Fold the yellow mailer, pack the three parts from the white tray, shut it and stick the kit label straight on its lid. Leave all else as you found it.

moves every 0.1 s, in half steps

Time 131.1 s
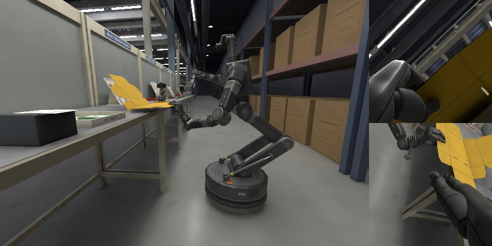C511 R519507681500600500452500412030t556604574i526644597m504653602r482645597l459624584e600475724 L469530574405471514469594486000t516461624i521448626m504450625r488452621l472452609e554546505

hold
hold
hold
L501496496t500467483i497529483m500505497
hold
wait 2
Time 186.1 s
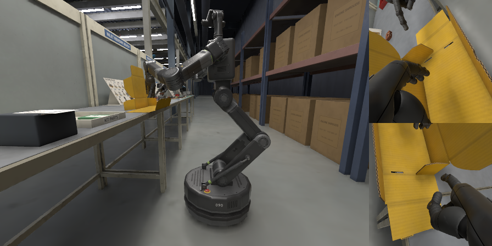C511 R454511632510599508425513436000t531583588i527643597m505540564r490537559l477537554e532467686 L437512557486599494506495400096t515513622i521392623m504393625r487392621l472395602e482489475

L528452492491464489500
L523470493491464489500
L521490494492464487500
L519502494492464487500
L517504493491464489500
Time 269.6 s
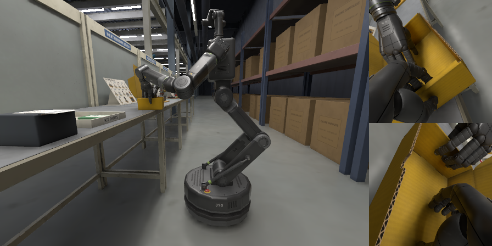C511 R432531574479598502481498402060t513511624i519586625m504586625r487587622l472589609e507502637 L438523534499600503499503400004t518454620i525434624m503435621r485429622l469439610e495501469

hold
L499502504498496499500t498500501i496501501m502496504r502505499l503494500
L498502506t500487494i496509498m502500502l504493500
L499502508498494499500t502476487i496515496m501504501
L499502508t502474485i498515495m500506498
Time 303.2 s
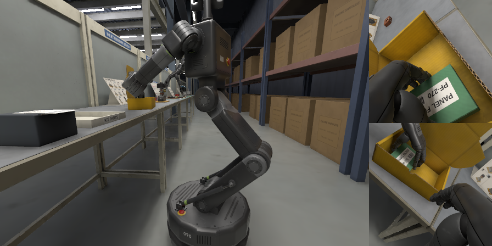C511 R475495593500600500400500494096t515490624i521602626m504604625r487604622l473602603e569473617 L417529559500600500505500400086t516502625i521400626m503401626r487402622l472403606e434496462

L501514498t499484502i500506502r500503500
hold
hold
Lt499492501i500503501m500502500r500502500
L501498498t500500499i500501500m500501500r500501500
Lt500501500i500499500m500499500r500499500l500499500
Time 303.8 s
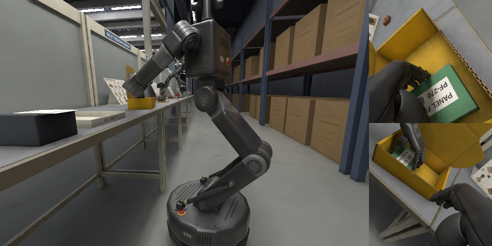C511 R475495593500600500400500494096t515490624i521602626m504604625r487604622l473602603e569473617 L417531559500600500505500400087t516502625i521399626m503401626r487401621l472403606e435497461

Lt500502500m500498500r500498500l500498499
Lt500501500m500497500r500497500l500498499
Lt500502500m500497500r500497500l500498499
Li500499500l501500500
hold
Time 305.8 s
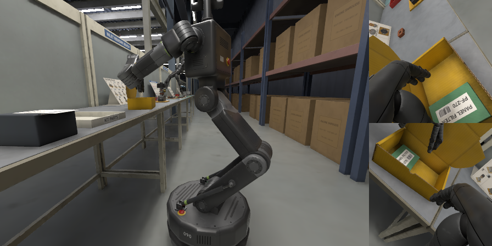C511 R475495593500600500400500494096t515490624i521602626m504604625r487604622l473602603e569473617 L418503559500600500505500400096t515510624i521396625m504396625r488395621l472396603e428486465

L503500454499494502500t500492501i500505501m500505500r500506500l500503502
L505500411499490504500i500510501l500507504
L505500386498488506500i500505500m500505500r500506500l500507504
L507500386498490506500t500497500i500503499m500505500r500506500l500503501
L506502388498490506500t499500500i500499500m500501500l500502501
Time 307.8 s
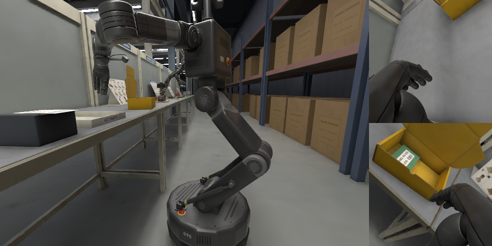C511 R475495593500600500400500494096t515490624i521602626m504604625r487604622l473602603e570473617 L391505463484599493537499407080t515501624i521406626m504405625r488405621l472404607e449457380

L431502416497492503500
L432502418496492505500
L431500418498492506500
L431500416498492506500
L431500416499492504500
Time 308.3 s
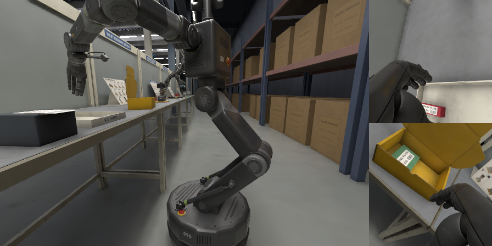C511 R475495593500600500400500494096t515490624i521602626m504604625r487604622l473602603e569473617 L375506443481598490543499410080t515501624i521406626m504405625r488405621l472404607e451440378

L433502416499492504500
L432502418499492504500
L431502418498492506500
L431500418498492506500
L438500422496492505500
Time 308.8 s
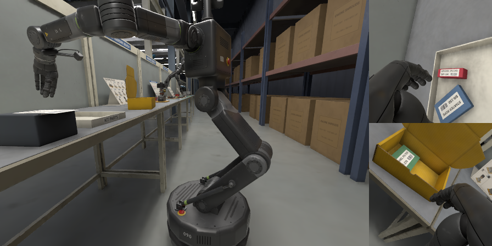C511 R475495593500600500400500494096t515490624i521602626m504604625r487604622l473602603e569473617 L355506419478597488550501413080t515501624i521406626m504405625r488405621l472404607e449453379

L461500453
L486498485497498501500
hold
hold
hold
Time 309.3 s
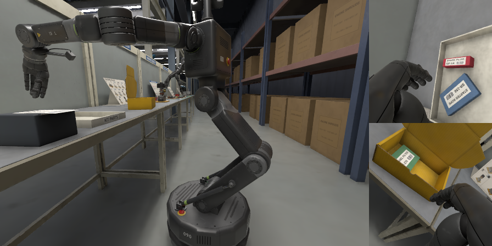C511 R475495593500600500400500494096t515490624i521602626m504604625r487604622l473602603e570473617 L352506415478597487551500414080t515501624i521406626m504405625r488405621l472404607e447459382

hold
hold
L501498504
hold
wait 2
L494530513500498500500
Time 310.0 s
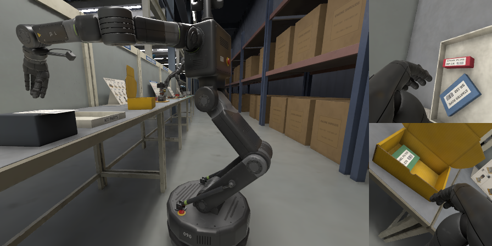C511 R475495593500600500400500494096t515490624i521602626m504604625r487604622l473602603e569473617 L352507415478597487551500414080t515501624i521406626m504405625r488405621l472404607e447459382

L487562525
L488578530500498500500
L490566522500498500500
L496554513
L500542506
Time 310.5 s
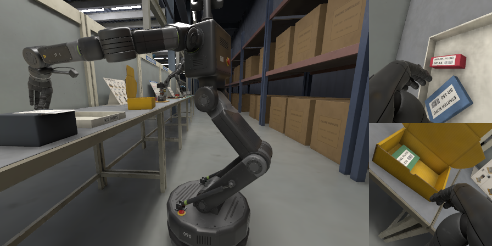C511 R475495593500600500400500494096t515490624i521602626m504604625r487604622l473602603e569473617 L349522420478597486552500415080t515501624i521406626m504405625r488405621l472404607e444470387

L500538500
L500536500
L502522501
L502506501
hold
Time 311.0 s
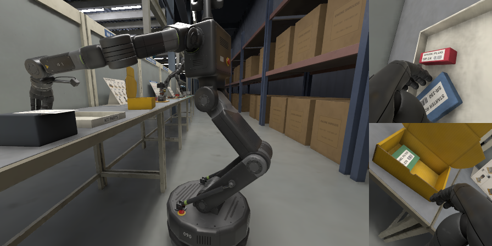C511 R475495593500600500400500494096t515490624i521602626m504604625r487604622l473602603e569473617 L349530420478597486552500415080t515501624i521406626m504405625r488405621l472404607e444474389

hold
Lt500493500i500504500m500505500r500506500l501505502
Lt500488500i500510500m500511500r500512500l501510502
Lt500487500i500511500m500512500r500513500l500511502
Lt500488500i500510500m500512500r500512500l500511501
Lt500496500i500509500m500505500r500505500l500505500
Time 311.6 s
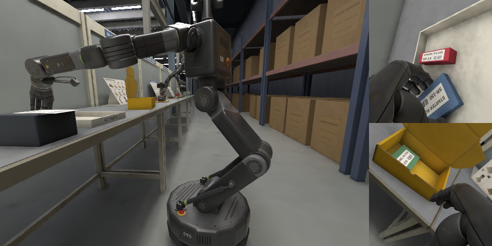C511 R475495593500600500400500494096t515490624i521602626m504604625r487604622l473602603e569473617 L349530420478597486552500415057t515489624i521417626m504417626r488421621l472418609e444474389

Lt500501500i500499500m499500500
Lt500493500i500501500m500501500
Lt501485499i500503499m500502499
Lt501481498i500507499m500504499
Lt501484498i500508499m500505499
Lt501484498i500511499m500509499r500503500l500502500
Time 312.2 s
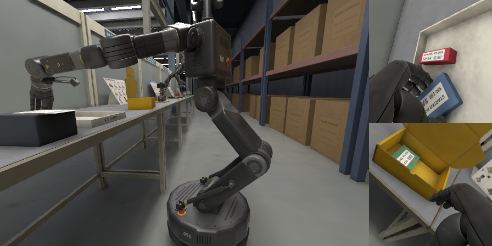C511 R475495593500600500400500494096t515490624i521602626m504604625r487604622l473602603e569473617 L349530420478597486552500415055t515486624i521417625m504417625r488422621l473420609e445474389

Li500512499
Lt500484498l500502500
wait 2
L501478503
L501456503
L500432500i499510500m500507499r500502500
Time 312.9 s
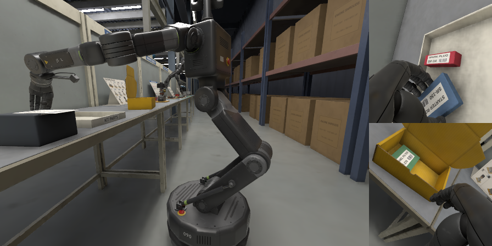C511 R475495593500600500400500494096t515490624i521602626m504604625r487604622l473602603e569473617 L349525420478597486552500415054t515487625i521417625m504417626r488424621l473421609e445472388

L500420500
L501410503
L501408503
L502408501
L500410500
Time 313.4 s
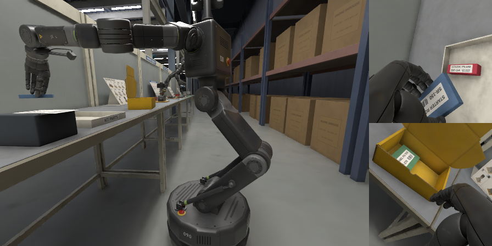C511 R475495593500600500400500494096t515490624i521602626m504604625r487604622l473602603e569473617 L349503420478597486552500415054t515487625i520417626m504417626r488425621l473421609e444463386

L502440501
hold
hold
L499498502
hold
hold
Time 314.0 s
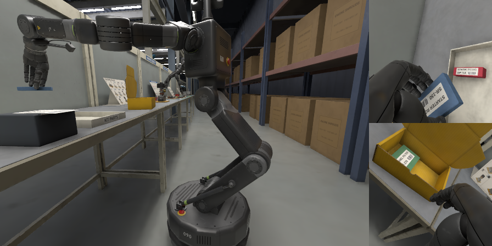C511 R475495593500600500400500494096t515490624i521602626m504604625r487604622l473602603e569473617 L349498420478597486552500415054t515487625i520417626m504417626r488425621l473421609e443461386

L532496532500502500500
L561496565499504502500e532444462
L580496584499506502500
L581498584500508500500
L580500584501508498500
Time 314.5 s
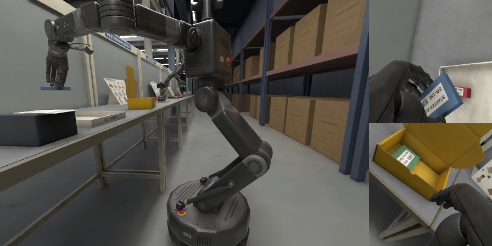C511 R475495593500600500400500494096t515490624i521602626m504604625r487604622l473602603e569473617 L361497432477596486550500413054t515487625i520417626m504417626r488425621l473421609e449449379

L578500583503508499500
L578498583503508499500
L578498581501508498500t499483498i500510499
L576498580500506500500
L578498583500506500500
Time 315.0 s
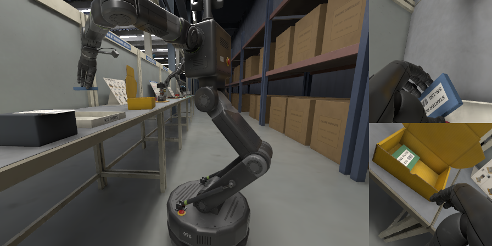C511 R475495593500600500400500494096t515490624i521602626m504604625r487604622l473602603e569473617 L382498456476596488543500410054t514487625i521418626m504417626r488425621l473421609e450444378

L576498582502508501500
L574498582501508498500
L576498580501508498500
L576498580500508500500
L576498580500508500500t502482498
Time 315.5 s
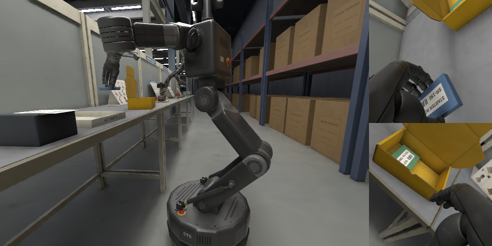C511 R475495593500600500400500494096t515490624i521602626m504604625r487604622l473602603e569473617 L400498474476597490538500408054t514487625i521418626m504417626r488425621l473421609e444465386

L576498582500506500500
L576498580500506500500
L574500582500508500500
L566500586501508498500
L550498591501508498500
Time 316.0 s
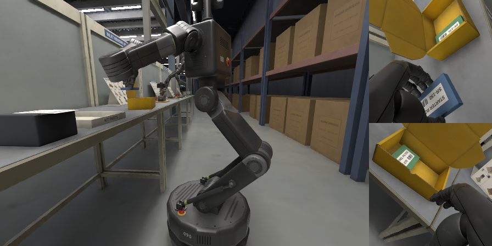C511 R475495593500600500400500494096t515490624i521602626m504604625r487604622l473602603e569473617 L421498498475597492532500405054t514487625i521418626m504417626r488425621l473421609e434483408

L530498601500510500500
L511498607500510500500
L502498608500510500500
L500498608500510500500
L500498608502510501500
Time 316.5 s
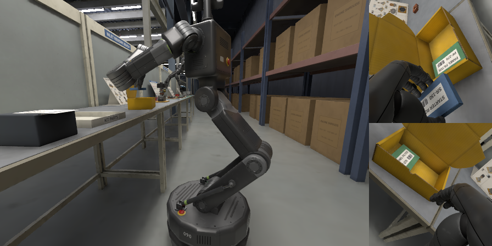C511 R475495593500600500400500494096t515490624i521602626m504604625r487604622l473602603e569473617 L424498525475597493524499403054t514487625i521418626m504417626r488425621l473421609e427489439

L502498608502510501500
L502498608502510501500
L500498608502510501500
L500498608502510501500
L500498608502510501500
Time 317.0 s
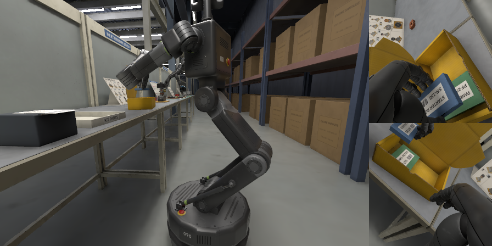C511 R475495593500600500400500494096t515490624i521602626m504604625r487604622l473602603e569473617 L424498554474597495515499401054t514487625i521418626m504417626r488425621l473421609e428486465

L500498606502510501500
L498498607503512499500
L500498608504512499500
L498498601504510501500
L499498561
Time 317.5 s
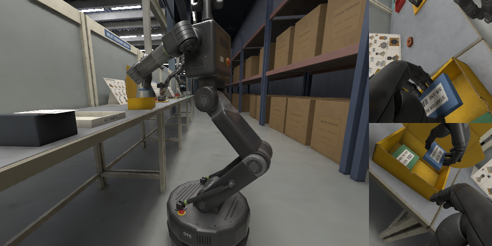C511 R475495593500600500400500494096t515490624i521602626m504604625r487604622l473602603e569473617 L425498582474597497505499400054t514487625i521417626m504417626r488425621l473421609e434479487

L499496521
L497498497
hold
hold
hold
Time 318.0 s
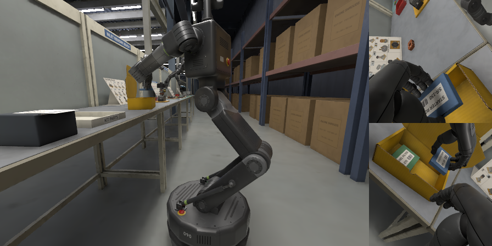C511 R475495593500600500400500494096t515490624i521602626m504604625r487604622l473602603e569473617 L424497585474597499505500400054t514487625i521417626m504417626r488425621l473421609e435478489

hold
L501498496
hold
hold
hold
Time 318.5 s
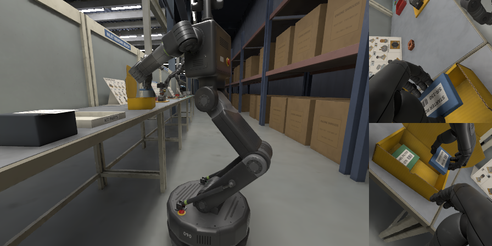C511 R475495593500600500400500494096t515490624i521602626m504604625r487604622l473602603e569473617 L424498585474597499505500400054t514487625i521417626m504417626r488425621l473421609e435478489

L473534499
L449572500
L456596498
L482592498
L499594497
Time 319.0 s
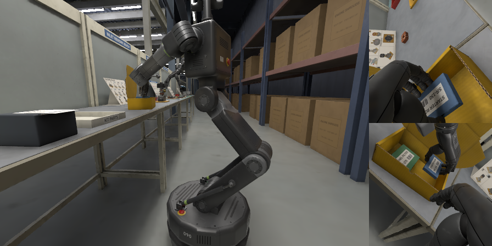C511 R475495593500600500400500494096t515490624i521602626m504604625r487604622l473602603e569473617 L417515585474597498505500400054t514487625i521417626m504417626r488425621l473421609e437484486

L501588498
L501570498
L501542498
L501518496
L501504496
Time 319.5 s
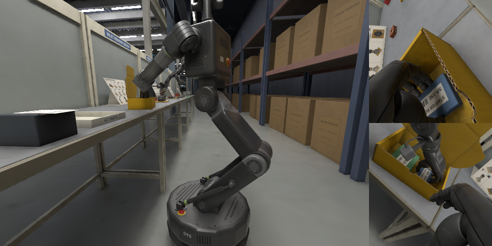C511 R475495593500600500400500494096t515490624i521602626m504604625r487604622l473602603e569473617 L417530585474597499505500400054t514487625i521417626m504417626r488425621l473421609e440490485

hold
hold
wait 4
Lt501491499i500505499m500504499
Lt501500500i500501500m500501500
Lt500501500i500499500m500499500r500499500l500499500
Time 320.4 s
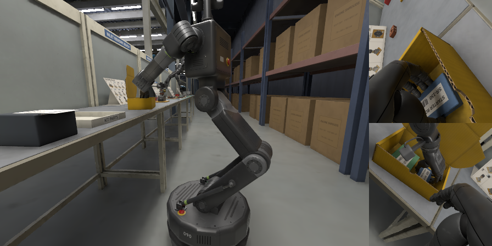C511 R475495593500600500400500494096t515490624i521602626m504604625r487604622l473602603e569473617 L417530585474597499505500400057t515489625i521417625m504417626r488425621l473421609e440490485

Lt499501500i500498500m500498500r500498500l500498500
Lt499501500i500498500m500497500r500497500l500497500
Lt500502500i500497500m500497500r500496500l500496500
Lt500508500i500493500m500494500r500488500l500489499
Li500495500m500496500r500487500
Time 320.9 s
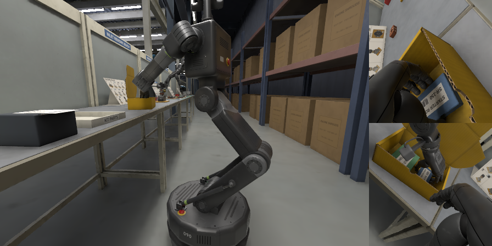C511 R475495593500600500400500494096t515490624i521602626m504604625r487604622l473602603e569473617 L417530585474597499505500400067t514494625i521411626m504412626r488416622l472412609e440490485

Lt500505500i500498500
Lm500498500
hold
hold
L501486498m500499499
L501464498
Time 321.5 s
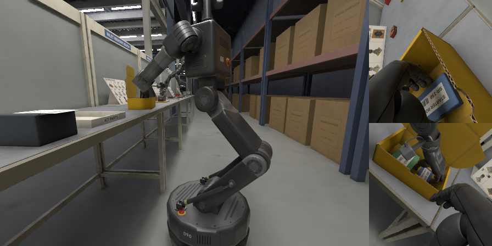C511 R475495593500600500400500494096t515490624i521602626m504604625r487604622l473602603e569473617 L417530585474597499505500400072t514497625i521410626m504410626r488409621l472409608e440490485

L501436498
L501410496m501500500e478460508
L501394498
L501388498
L501414496
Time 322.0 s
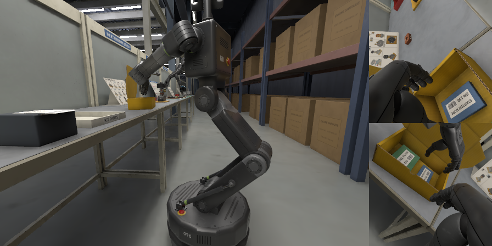C511 R475495593500600500400500494096t515490624i521602626m504604625r487604622l473602603e569473617 L417505585474596499505500400072t514497625i521410626m505410625r488409621l472409608e435481487

L501454496m499500500
hold
L501496498
hold
L501498490t501499500i500502500m500503500r500503500l500506501
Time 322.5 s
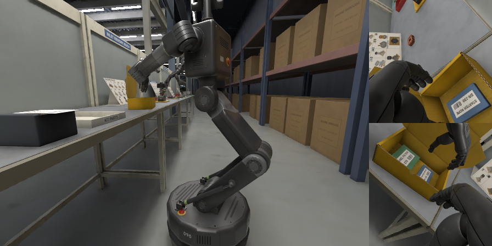C511 R475495593500600500400500494096t515490624i521602626m504604625r487604622l473602603e569473617 L417502585474597499505500400072t514497625i521410626m504410625r488409621l472409608e434478488

L503500453499502502500t501493500i500508500m500508500r500509500l500508501
L502500412501504503500t500490500i500511500m500512500r500512500
L503500389501504503500t500490500i500510500m500506500r500505500l500505500
L505502384499506502500t500497500i500505500m500505500r500505500l500504500
L507502384499506504500t500497500m500503500
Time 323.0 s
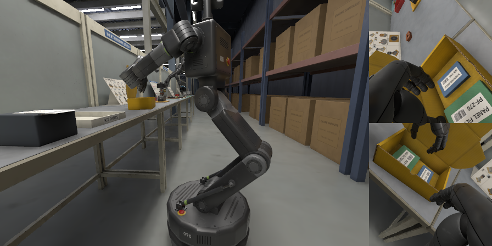C511 R475495593500600500400500494096t515490624i521602626m504604625r487604622l473602603e569473617 L418503565472596500502501400051t515487625i521422626m504420625r488419621l473419609e429486469

L506502388499506504500t500502500m501500500
L507502386499504504500t500494499i500504499m500501500
L507502386499504502500t500499500i500501500
L507504386499506502500t500495500i500502500m500502500
L505502384499506502500t499500500i500498500m500501500
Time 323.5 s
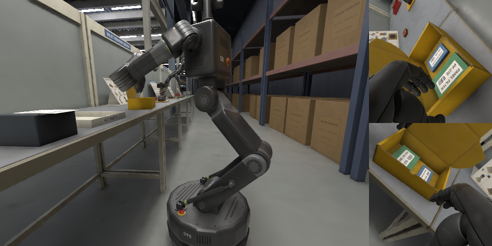C511 R475495593500600500400500494096t515490624i521602626m504604625r487604622l473602603e570473617 L419503537468595502497501400046t515484625i521424625m504422625r488422622l473420609e428490442

L505502384499506504500t500499500
L507502386499504504500t500501500
L506504388499504504500
L503502389499506502500e531450369
L487502394499506502500
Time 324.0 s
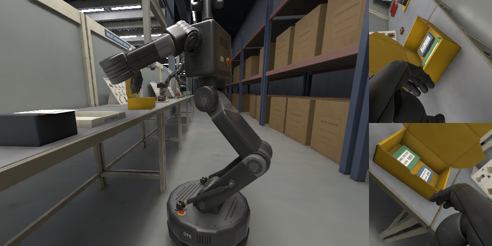C511 R475495593500600500400500494096t515490624i521602626m504604625r487604622l473602603e570473617 L420504506465594504492501400046t515484625i521422625m504422625r488422622l473420609e434484410

L465502402499504502500
L443502413499504502500
L425502422
L419500426499502502500
L419500426499502502500
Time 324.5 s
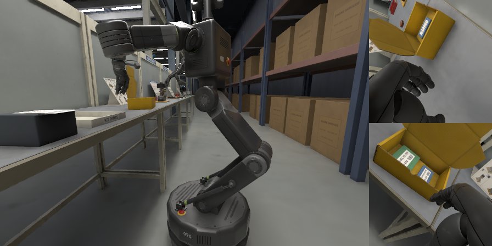C511 R475495593500600500400500494096t515490624i521602626m504604625r487604622l473602603e570473617 L404505484463593505489500401046t515484625i521422625m504422625r488422622l473420609e443466387

L418500424499504502500
L417502426501504503500
L419502426501504504500
L419500426
L420500425499502504500
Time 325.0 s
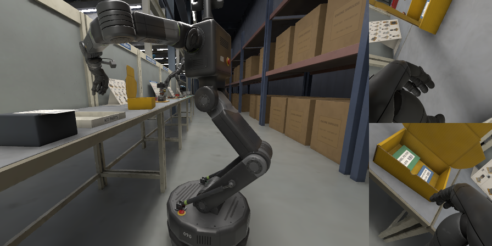C511 R475495593500600500400500494096t515490624i521602626m504604625r487604622l473602603e570473617 L383505465461592506486501401046t515484625i521422625m504422625r488422622l473420609e447456382

L420502425499504502500
L419502426499504502500
L421502427499504504500
L421500427
L419500426499502504500
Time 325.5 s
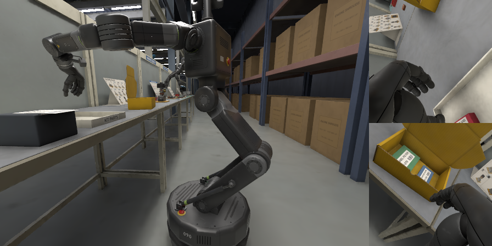C511 R475495593500600500400500494096t515490624i521602626m504604625r487604622l473602603e570473617 L362506445460591508483501401046t515484625i521422625m504422625r488422622l473420609e444462385

L419500428499504504500
L425500433
L453500457
L482498484
L498498499497500501500
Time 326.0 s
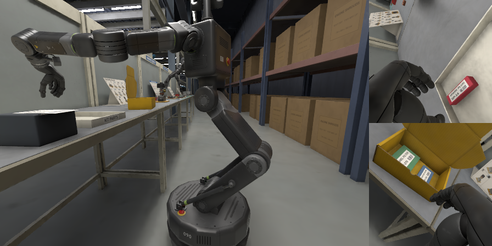C511 R475495593500600500400500494096t515490624i521602626m504604625r487604622l473602603e570473617 L349506434459591508481500402046t515484625i521422625m504422625r488422622l473420609e436467395

L502496501
hold
hold
hold
L503498503
L503498505
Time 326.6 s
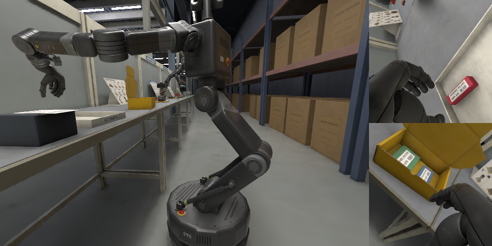C511 R475495593500600500400500494096t515490624i521602626m504604625r487604622l473602603e570473617 L350506434458591508481500402046t515484625i521422625m504422625r488422622l473420609e436467395

hold
hold
hold
L502532513
L504564525
L505578529e503526509
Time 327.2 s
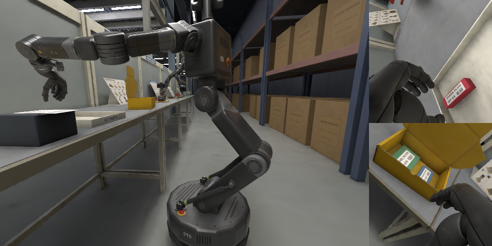C511 R475495593500600500400500494096t515490624i521602626m504604625r487604622l473602603e570473617 L350513437459591508481500402046t515484625i521422625m504422625r488422622l473420609e437470396

L503564522
L504552514
L504546506
L502538501
L500536500
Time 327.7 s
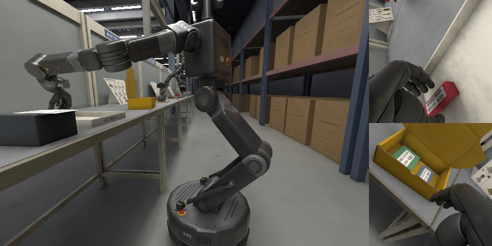C511 R475495593500600500400500494096t515490624i521602626m504604625r487604622l473602603e570473617 L350527439459591508481500402046t515484625i521422625m504422625r488422622l473420609e437475398

L499522502
hold
hold
hold
Lt500494500i500505500m500505500r500505500l500505500
Lt500488500i500511500m500511500r500511500l500511500
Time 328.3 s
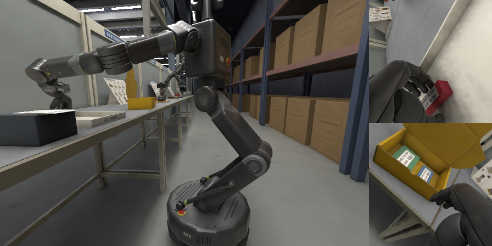C511 R475495593500600500400500494096t515490624i521602626m504604625r487604622l473602603e570473617 L350530440458591508481500402041t515481625i521425625m504425625r488425622l472423609e437477399

Lt500488500i500511500m500512500r500512500l500511500
Lt500488500i500511500m500512500r500512500l500512500
Lt500498499i500501500m500501500r500505500l500505500
Lt501493498i500502499m500501499r500503500l500504500
Lt501487495i500505498m500502498
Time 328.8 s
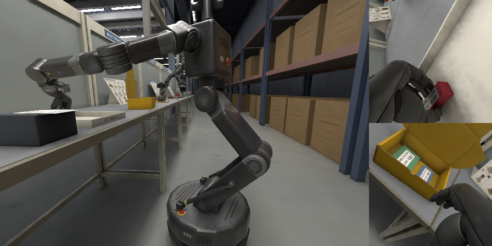C511 R475495593500600500400500494096t515490624i521602626m504604625r487604622l473602603e570473617 L350530440458591508481500402022t515471624i521434625m504434625r488437622l472435609e437477399

L502498501t501484495i500508498m500504498
Lt501487496
Lt501487497i500509498m500505499r500502500
Lm500506498l500501500
Li500510497
